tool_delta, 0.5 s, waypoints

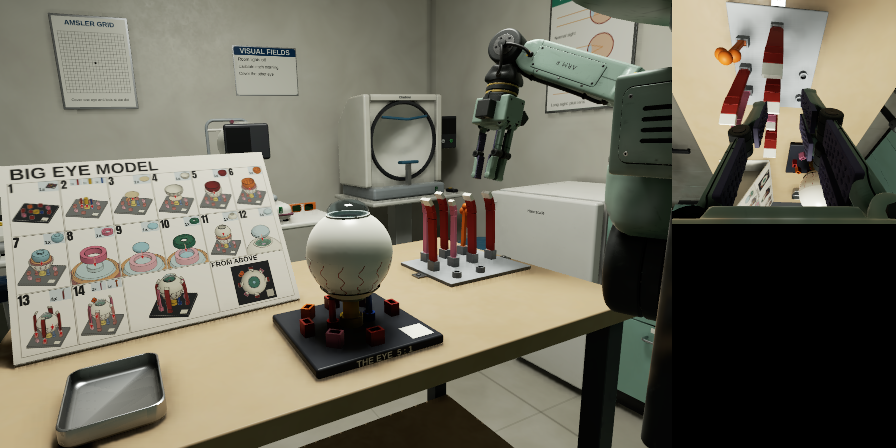R 309 76 874, -22 97 -13, 49 0 -87, 32. Base. Camera 282, -1 20 98, 100 4 0

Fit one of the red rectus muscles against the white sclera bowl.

R544489506502499508500 B500500500
